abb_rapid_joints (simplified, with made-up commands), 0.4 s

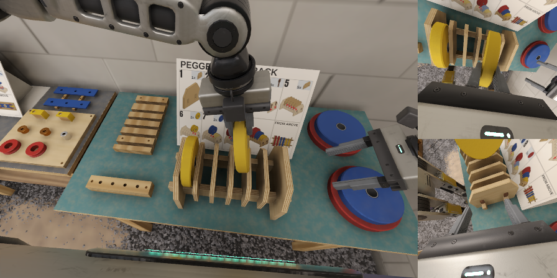R joints 39 94 -65 121 127 -49 -80, 304 -265 217, 7 69 -72, 99 -12 -2, 74. L joints 101 16 -100 110 98 -66 89, 347 -45 283, -1 -23 -97, -4 -97 23, 26. Torso joints 469. Base. Head 4 56. Camera 111 5 589, 56 4 -83, 7 -100 0
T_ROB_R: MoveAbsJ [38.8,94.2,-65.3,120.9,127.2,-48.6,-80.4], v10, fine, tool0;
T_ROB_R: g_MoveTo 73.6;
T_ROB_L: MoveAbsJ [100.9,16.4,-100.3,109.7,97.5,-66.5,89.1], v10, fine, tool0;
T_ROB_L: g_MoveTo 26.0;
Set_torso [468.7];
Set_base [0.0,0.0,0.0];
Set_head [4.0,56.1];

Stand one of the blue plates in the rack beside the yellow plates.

T_ROB_R: MoveAbsJ [35.0,96.4,-66.3,118.6,110.0,-48.3,-70.4], v300, fine, tool0;
T_ROB_R: g_MoveTo 76.5;
T_ROB_L: MoveAbsJ [105.2,19.8,-104.0,114.6,99.7,-75.2,89.3], v200, fine, tool0;
T_ROB_L: g_MoveTo 15.9;
Set_torso [467.8];
Set_head [3.9,56.0];
